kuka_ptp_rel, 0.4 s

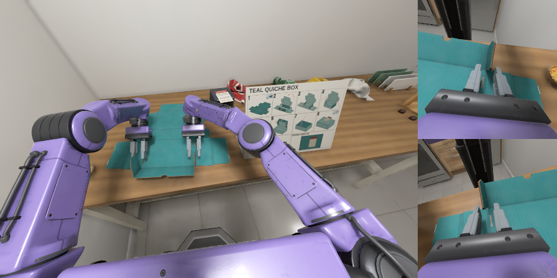R joints 92 -10 54 33 49 -158 113, 451 16 45, -83 5 -55, 6 100 0, 30. L joints 110 2 6 55 57 -152 64, 465 247 45, -86 5 -51, 6 100 0, 30. Torso joints 673. Base. Camera 126 -8 543, 62 -7 -78, -11 -99 0

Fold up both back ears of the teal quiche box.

R: PTP_REL {A1 1.84, A2 -1.30, A3 -0.29, A4 -3.62, A5 -0.81, A6 -1.16, A7 -0.59}
R: GRIP(32.6)
L: PTP_REL {A1 2.08, A2 0.11, A3 0.39, A4 -1.85, A5 -3.30, A6 3.89, A7 -3.43}
L: GRIP(32.6)
